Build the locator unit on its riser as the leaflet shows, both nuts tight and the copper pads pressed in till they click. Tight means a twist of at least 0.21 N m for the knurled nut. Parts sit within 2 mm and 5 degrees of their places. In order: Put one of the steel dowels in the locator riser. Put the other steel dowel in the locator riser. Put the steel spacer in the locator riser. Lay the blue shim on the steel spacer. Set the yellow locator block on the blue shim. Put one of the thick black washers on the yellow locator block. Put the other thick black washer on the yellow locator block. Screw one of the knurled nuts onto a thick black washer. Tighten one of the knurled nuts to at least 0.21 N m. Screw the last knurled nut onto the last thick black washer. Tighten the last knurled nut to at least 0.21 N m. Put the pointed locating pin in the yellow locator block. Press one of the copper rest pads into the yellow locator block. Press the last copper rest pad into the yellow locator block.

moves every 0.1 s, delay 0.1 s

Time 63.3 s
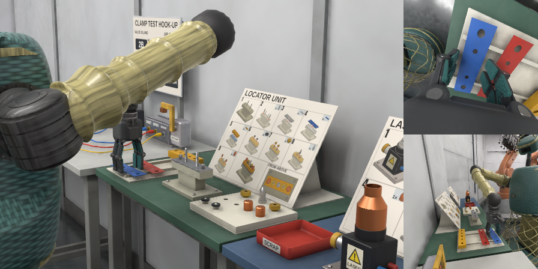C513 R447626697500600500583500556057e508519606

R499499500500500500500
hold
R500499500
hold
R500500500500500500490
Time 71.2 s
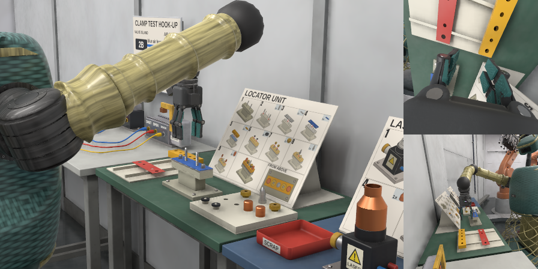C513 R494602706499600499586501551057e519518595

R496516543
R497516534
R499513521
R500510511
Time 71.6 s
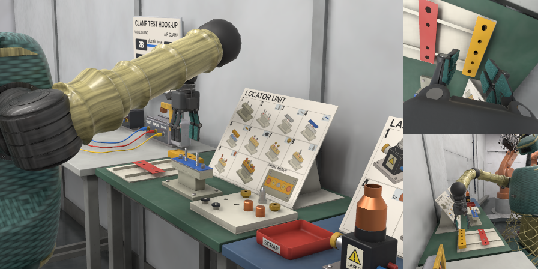C513 R492609723499600499586501551057e510527608

hold
hold
R500500500
hold
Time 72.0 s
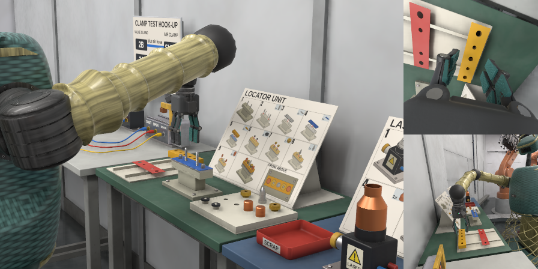C513 R492611725500600500586500551057e509528608

hold
hold
hold
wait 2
R500504499
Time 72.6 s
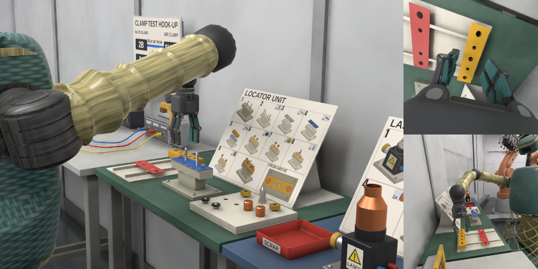C513 R492611725500600500586500551057e509528608

R500510499
R501518499
R501524500
R500522500
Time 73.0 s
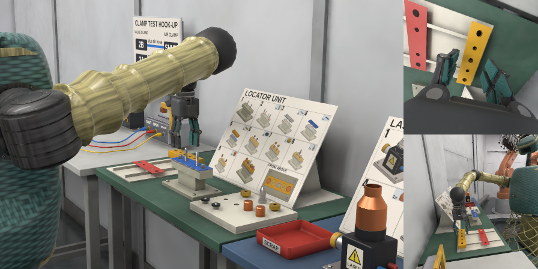C513 R492617724500600500586500551057e510532609

R500516500
R500510499
R500506499
R500503500
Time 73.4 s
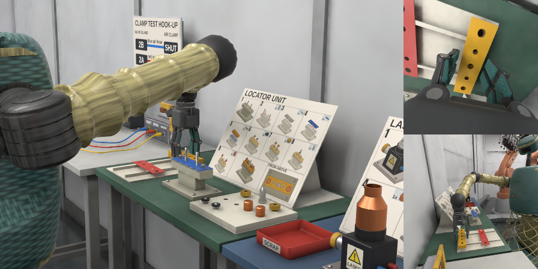C513 R493623724500600500586500551057e510535609

hold
R499499500
R499499500500500500478
hold
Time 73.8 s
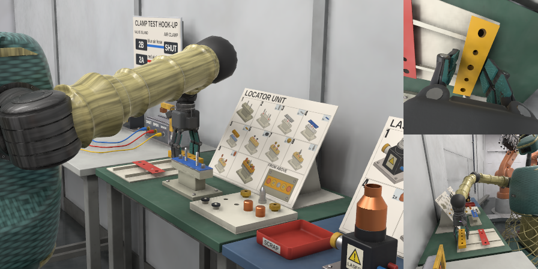C513 R492624724500600500586500551057e510535610

hold
hold
hold
hold
R500493500
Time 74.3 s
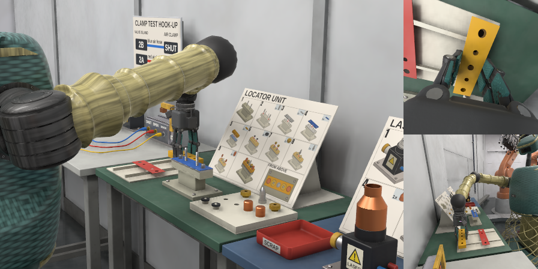C513 R492624724500600500586500551044e510535610

R500485499
R501473493
R501464484
R503462471
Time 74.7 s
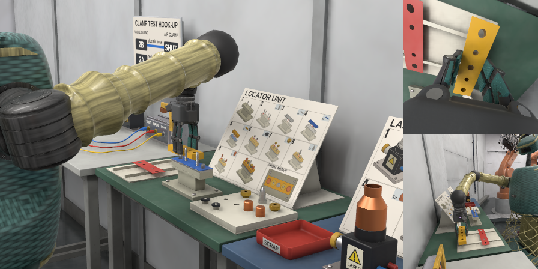C513 R493614721500600500586500551044e512528606

R504466460
R504471454e524468461
R504475451
R504479450
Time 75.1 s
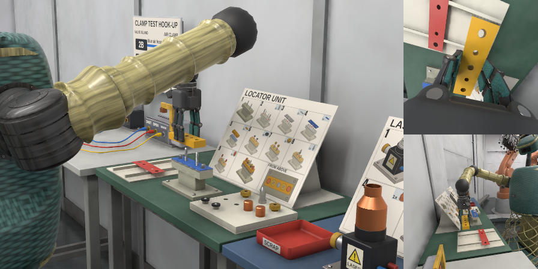C513 R494601702500600501586499551044e523514589

R504482449
R505485448
R505487448
R504489447
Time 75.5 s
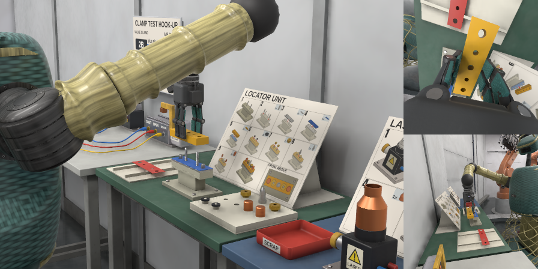C513 R496595680500600501586499551044e532506569

R504492448
R504496455
R503501463
R502504476
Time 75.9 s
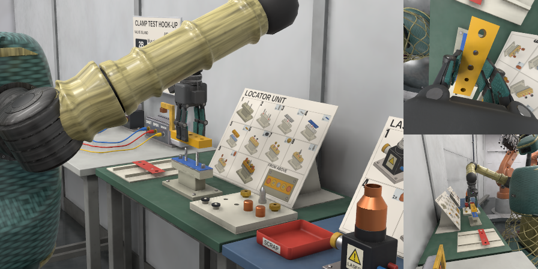C513 R497594660500600501586500551044e538502552

R501505487
R500503495
hold
hold
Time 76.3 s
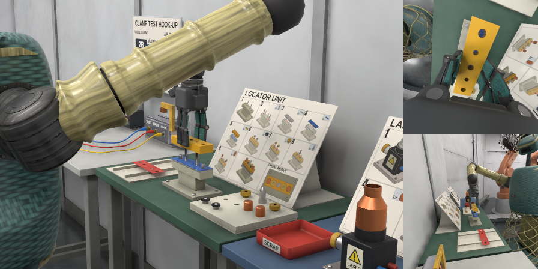C513 R497595656500600500586500551044e539503549

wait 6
R500502500
R500504499
R499504500
R499503500
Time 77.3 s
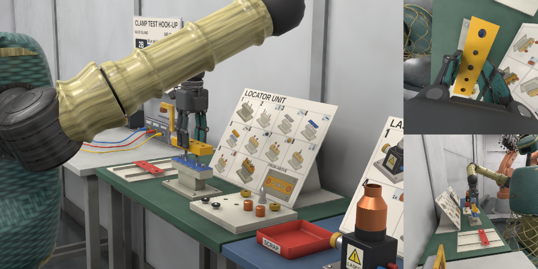C513 R497597656500600500586500551044e539503549

R500503500
R500503500
hold
hold
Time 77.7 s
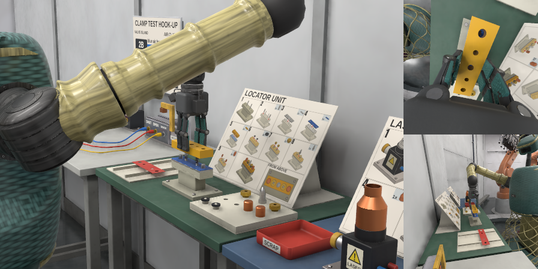C513 R498599656500600500586500551044e539504550

hold
hold
R500503500
R500507500
R499512500
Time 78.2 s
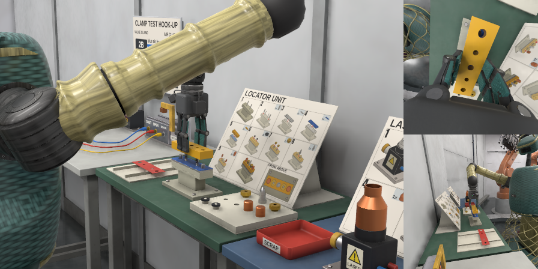C513 R498601656500600500586500551044e539505550

R499515500
R500513500
R500508500
R499504500
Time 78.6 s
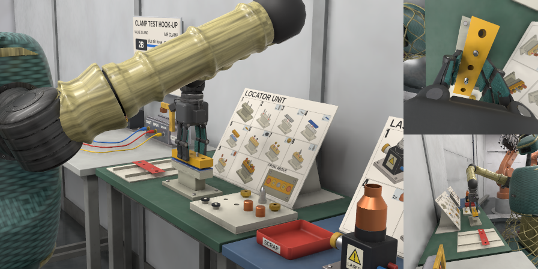C513 R498607656500600500586500551044e540508552

R499502500
hold
hold
R500501500500500500514
hold
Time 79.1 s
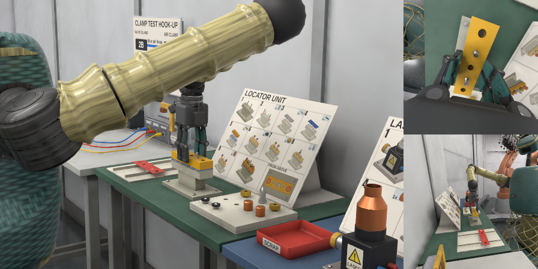C513 R497607656500600500586500551044e540508552

R500500500
hold
hold
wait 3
R499493500
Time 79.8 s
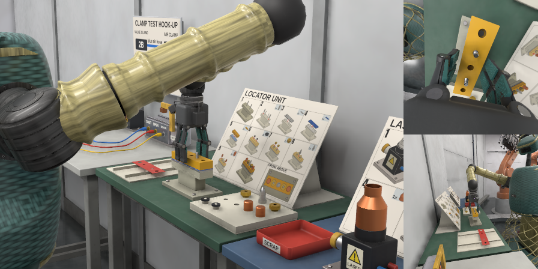C513 R497607656500600500586500551058e540508552

R499486500
R500479500
R500475498500500500480
R502477488
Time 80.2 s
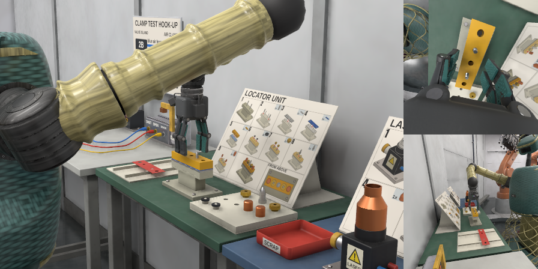C513 R497599656500600500586500551058e539504549

R505483475
R509493462
R511502453
R511509450
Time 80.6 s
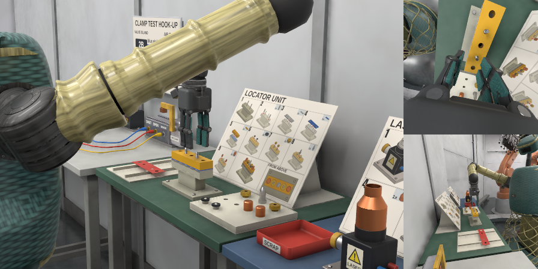C513 R501595640500600501586500551038e542502533

R510512450
R509516452
R509520456
R508524464
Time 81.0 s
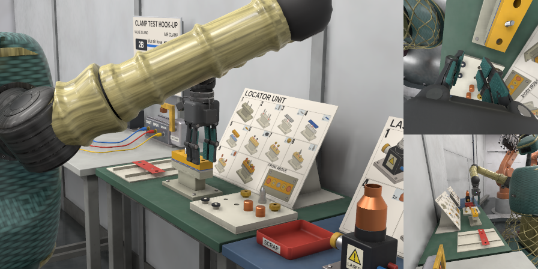C513 R505602619500600501586500551038e546505513

R505524475
R502519487
R501513495
R500506499
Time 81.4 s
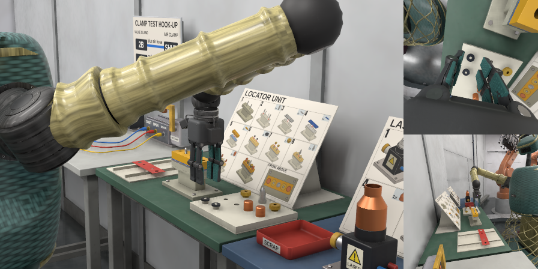C513 R506611612500600500586500551038e548510508

hold
hold
R500499500
hold
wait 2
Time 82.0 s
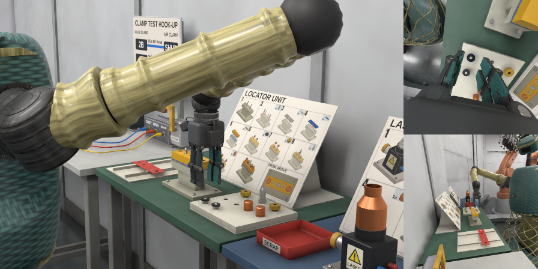C513 R506611612500600500586500551038e548510508

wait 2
R499504500
R499509500
R500516501e504510505
R500521501e505512506
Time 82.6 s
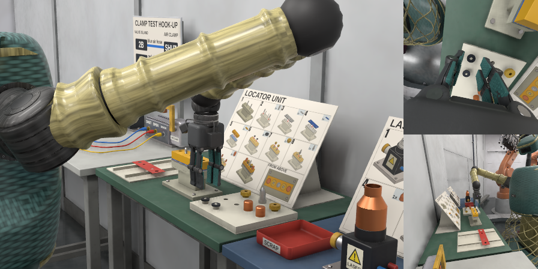C513 R506614612500600500586500551038e549512509

R500520500e504510506
R500514500
R499509500
R499504500
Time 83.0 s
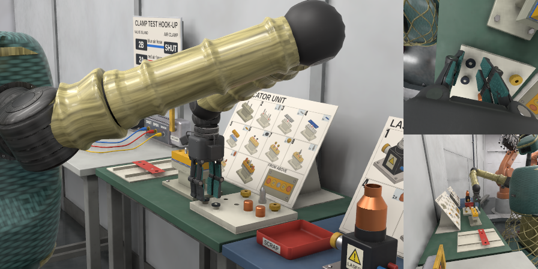C513 R506622612500600500586501551038e550515511

R500501500
hold
R500500501500500500473
hold
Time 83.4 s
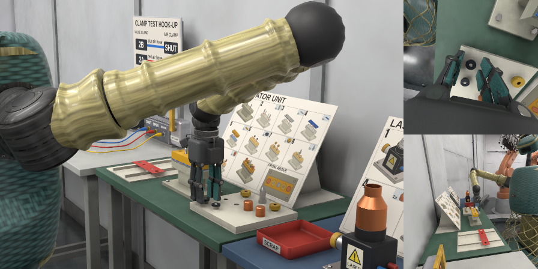C513 R506623612500600500586500551034e550515511

R499500500
hold
hold
hold
R500493501
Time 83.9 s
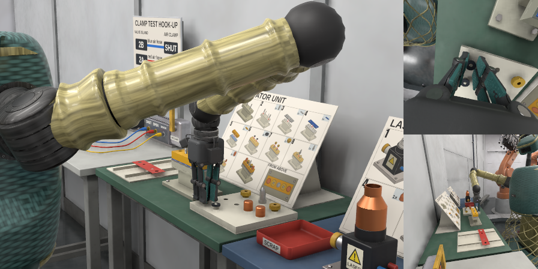C513 R506623612500600500586500551019e550515512

R500486501
R499476502
R498469505
R497464516
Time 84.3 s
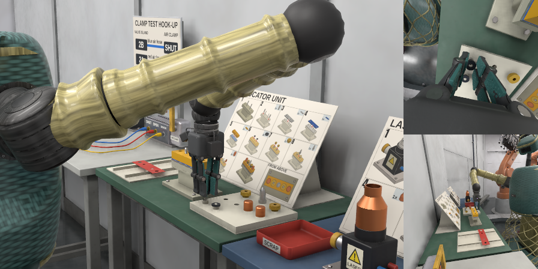C513 R506615613500600500586500551019e548511510

R496462528
R494468537
R493474544e493490537
R493481547
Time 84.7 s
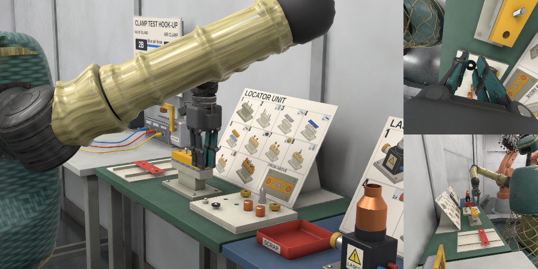C513 R504600626500600500586500551019e545504522

R493488547
R494495542
R495501534
R497506521
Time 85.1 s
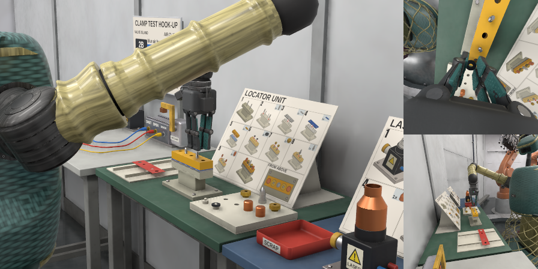C513 R502595645500600499586501551019e541502539

R498508510
R499505504
hold
R500500500
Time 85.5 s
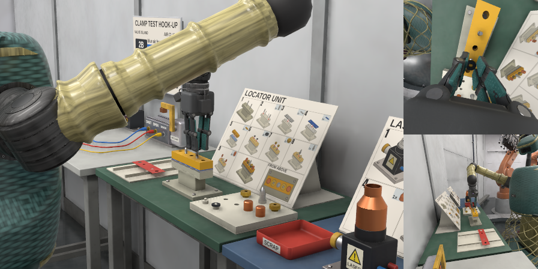C513 R501598650500600500586500551019e541503542

hold
hold
hold
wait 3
R499503500
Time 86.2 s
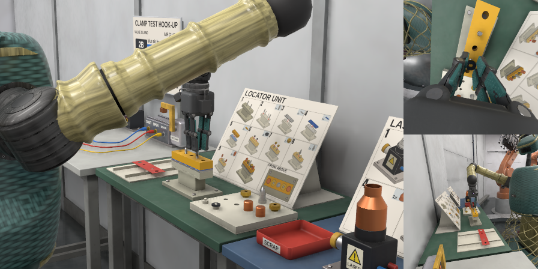C513 R501598649500600500586500551019e541503542

R499505500
R500505500
R500505500
R500505500
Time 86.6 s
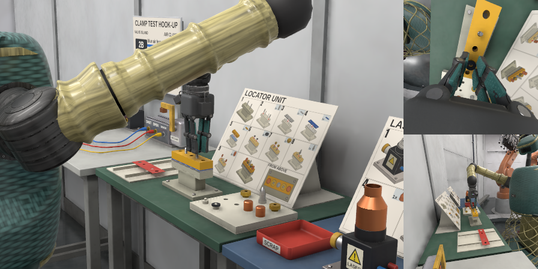C513 R501600649500600500586500551019e541504543

R500504500
hold
hold
hold
R499504501
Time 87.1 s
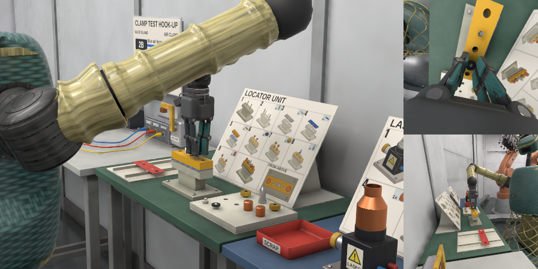C513 R501601649500600500586500551019e542505543

R499508501
R500507500
R500504500
R500502500
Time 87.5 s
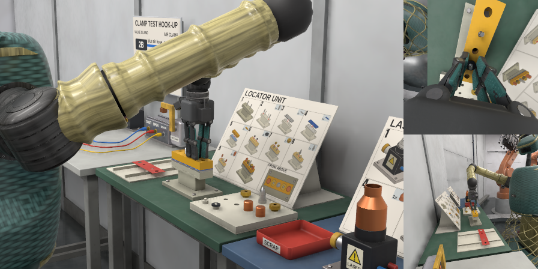C513 R501604650500600500586500551019e542506544

hold
hold
R500501500500500500518
hold
R500500500
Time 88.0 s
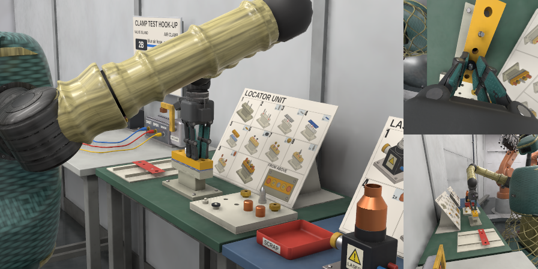C513 R501604650500600500586500551032e542506544

hold
hold
hold
R499495500
R499488500
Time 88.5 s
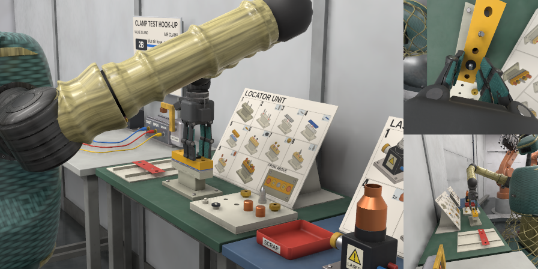C513 R501604650500600500586500551037e542505544

R500481498
R502479493
R505488478
R509499464
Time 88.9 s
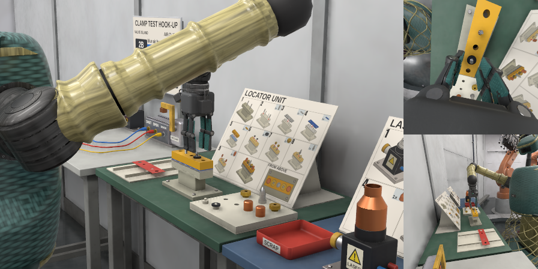C513 R502596647500600500586500551037e542502537

R511508456
R511512454
R511514455
R511515455
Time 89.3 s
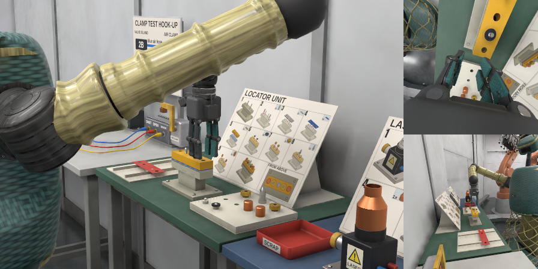C513 R506600628500600501586500551037e546505518

R511516455e507515456
R511517457
R508516464
R506514472
